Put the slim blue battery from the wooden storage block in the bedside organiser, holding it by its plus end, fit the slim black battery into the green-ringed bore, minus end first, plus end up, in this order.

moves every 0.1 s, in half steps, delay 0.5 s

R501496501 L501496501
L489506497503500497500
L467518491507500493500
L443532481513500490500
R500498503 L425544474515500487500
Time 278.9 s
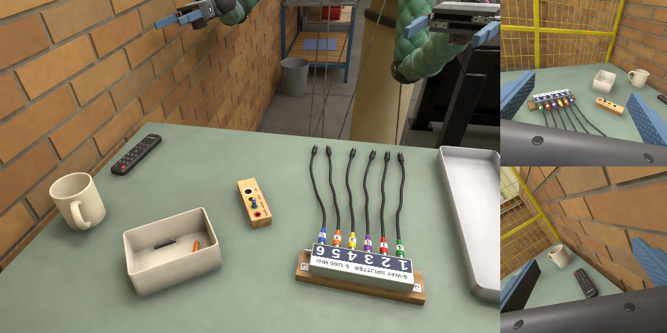C538 R436560497434507425428522566110e478591659 L580550409427507432433507574110e632622545

L415550470518500484500
L412554470520500483496
L413552471520498483500
L415552473518498484489e430500460
L413556471517500486500e434498461
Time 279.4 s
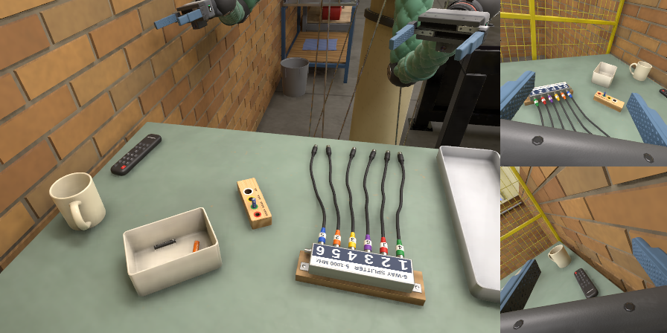C538 R436560497434507425428522566110e477591659 L571556405427516433433506574110e628623542

L413558471517500486489e436496466
R503498503 L416556471515498487500e436494468
L418556473513500490485
L418560473510500490500e405488489
L419562474510498490485e390482499
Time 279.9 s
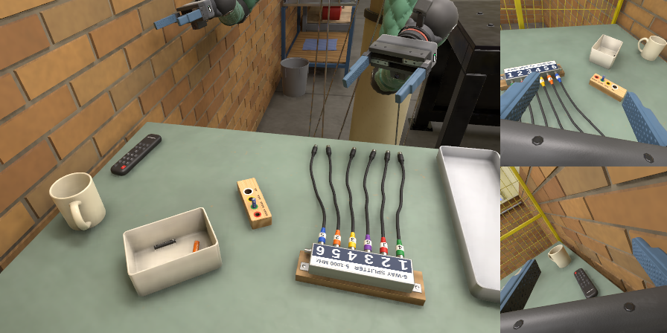C538 R436560497434507425428522566110e477591659 L547571397432537437433503574099e610624531

L416562474511498491500e409482493
L422560474508500491485
L425560474507500493500
L426560476508498494493
L435550478508498494500e456484477
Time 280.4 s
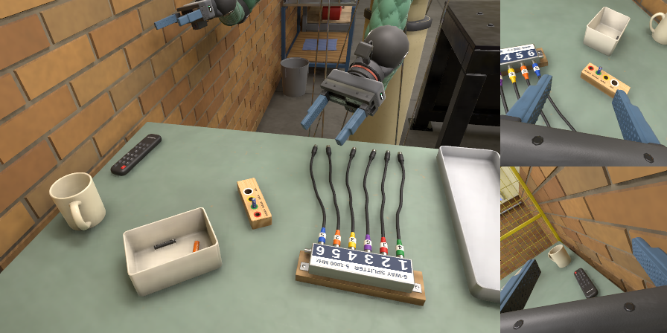C538 R436560497434507425428522566110e478591659 L524588388437551442433501574063e592623525

L453536485506500494500
L476520493
L492504500
hold
L501494501
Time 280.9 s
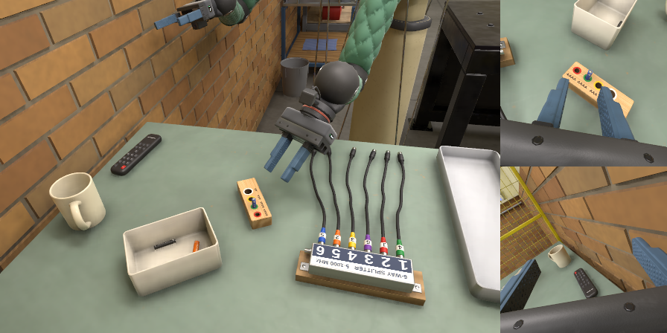C538 R436560497434507425428522566110e478591659 L504604381441560446433500574035e574618522

hold
hold
hold
L503494503
hold
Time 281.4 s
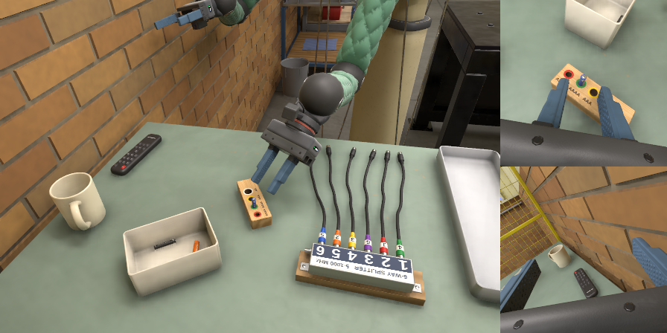C538 R436560497434507425428522566110e478591659 L497610379442562447433500574035e571617519

L503494503
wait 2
L490508490500500500494
L478522479501500499500
L477526478
L480522480500500500494
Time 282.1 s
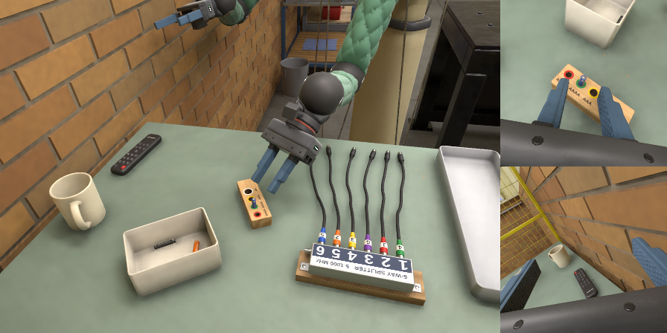C538 R436560497434507425428522566110e478591659 L497609379442562447433500574035e571617519

L487510490
L497498500500500500497
hold
L503496503500500500494
hold
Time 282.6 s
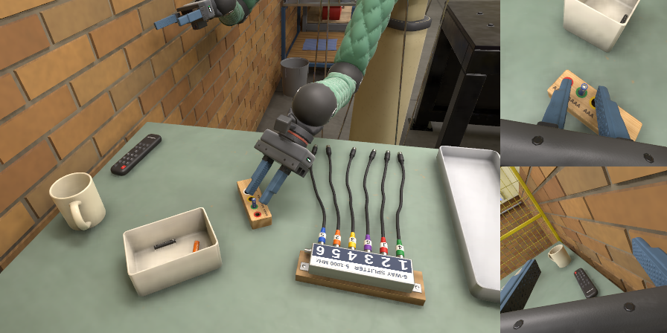C538 R436560497434507425428522566110e478591659 L493614375443563448433500574023e569616516

L500496503500500500495
hold
L501496501500500500497
Le501500493
hold
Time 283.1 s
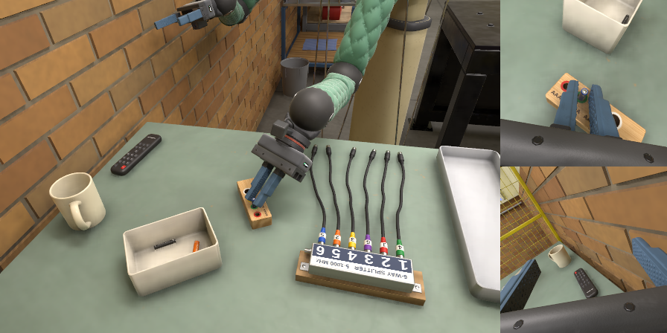C538 R436560497434507425428522566110e478591659 L492615374443563448433500574014e568616515

hold
hold
L500478503
L499458501499500499500
L494446494496502496500
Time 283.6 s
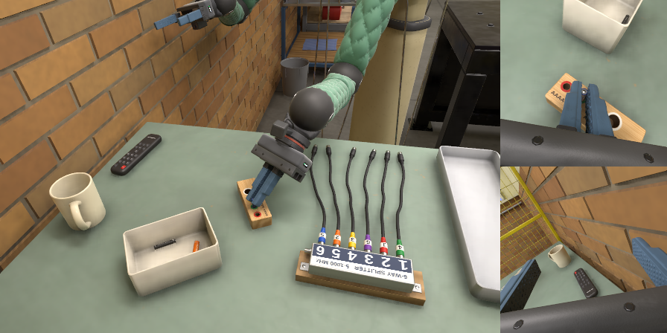C538 R436560497434507425428522566110e478591659 L492615374443563448433500574007e568616515

L488444486494508492500e490490456
L478436473490514485500e495486428
L470426459486520478500e495478408
R501496501 L460432450483526472500e496468393
L453448443480532469500
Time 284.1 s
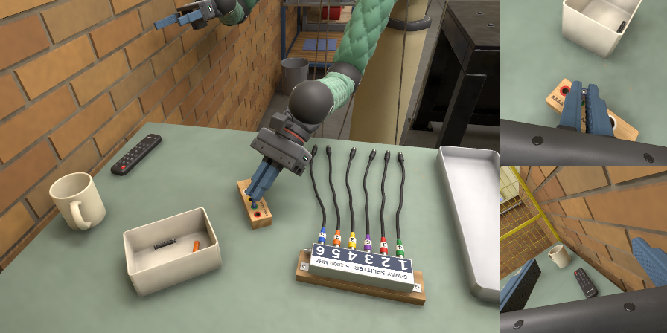C538 R436560497434507425428522566110e478591659 L492610374443563448433501574007e567615514

L450464440478534465500
L450478440478536465500
L451486441481536468500e503450394
L453488443483534469500e500446400
L464490457486528475500
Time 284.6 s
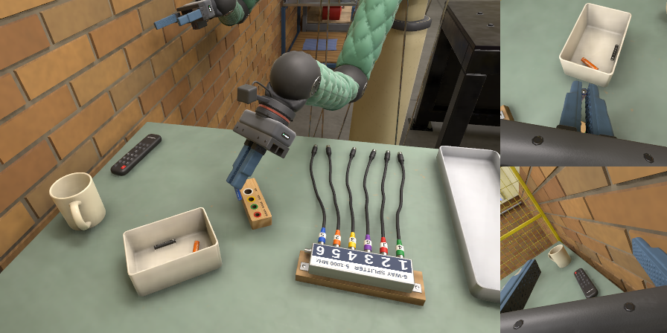C538 R436560497434507425428522566110e478591659 L483594363447568449449522583007e566611496

L476492471488520483500
L487492487494510492500
L496494499499504499500
hold
hold
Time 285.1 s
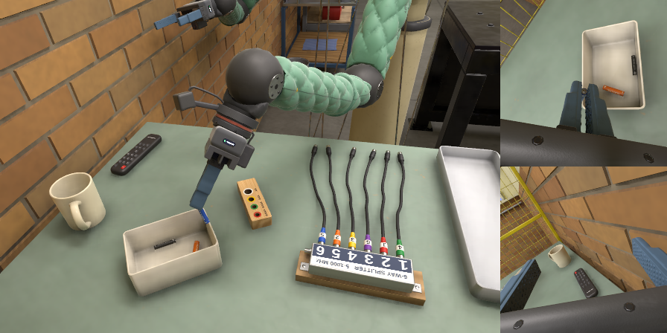C538 R436560497434507425428522566110e478591659 L470591347453575452487548587007e568599467

hold
hold
L501496504
L500496506
hold
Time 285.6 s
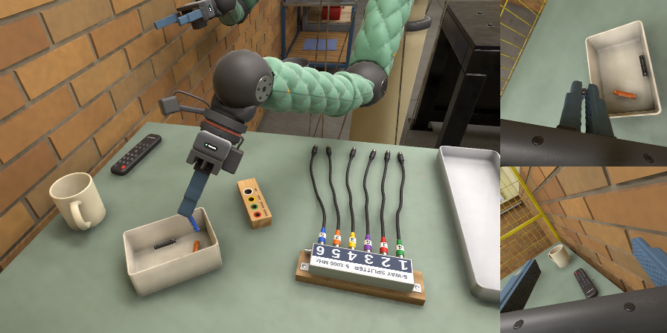C538 R436560497434507425428522566110e478591660 L467590344454575453496551586007e567595461

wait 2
L499506507500510483500
L499518513501522465500
L499524516502528455500
L497526517505532452500
L497526517506534453500
L497524517508534455500
